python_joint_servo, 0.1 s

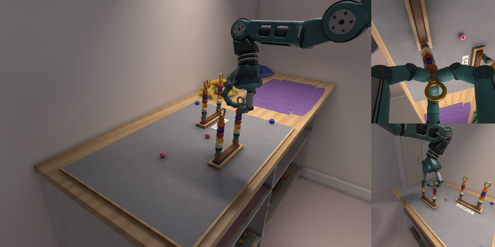R joints 4 46 41 16 -110 38, 591 -24 169, 16 -14 -98, 76 -62 21, 11, tips 0 -14 135, 12 7 135, -12 7 136. Torso joints 836. Base. Camera 259 738 510, 52 -73 -44, -81 -59 2
arm.servo_j([0.068, 0.802, 0.717, 0.287, -1.914, 0.665])
arm.gripper.move(0.011)
arm.move_thumb(0.000, -0.014, 0.135)
arm.move_index(0.012, 0.007, 0.135)
arm.move_middle(-0.012, 0.007, 0.136)
torso.move(0.836)
base.move(0.000, 0.000, 0.000)

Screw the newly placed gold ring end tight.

arm.servo_j([0.083, 0.747, 0.827, 0.436, -1.783, 1.152])
arm.gripper.move(0.000)
arm.move_thumb(0.000, -0.009, 0.132)
arm.move_index(0.004, 0.002, 0.130)
arm.move_middle(-0.004, 0.002, 0.130)
